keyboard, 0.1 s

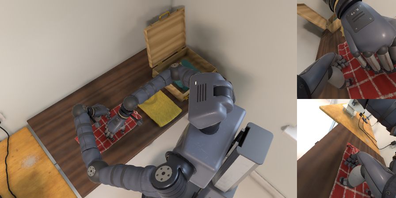R -123 1243 621, 0 100 0, -79 0 -61, 44, tips 15 17 124, 21 76 125, 4 76 125, -12 77 121, -28 78 109. L -205 1243 710, 0 100 0, -69 0 -72, 44, tips 15 -17 124, 21 -76 126, 4 -77 125, -13 -77 122, -27 -79 109. Base. Camera 1266, 3 82 57, 100 -4 0

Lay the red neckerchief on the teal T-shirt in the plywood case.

R> f2 L> f1
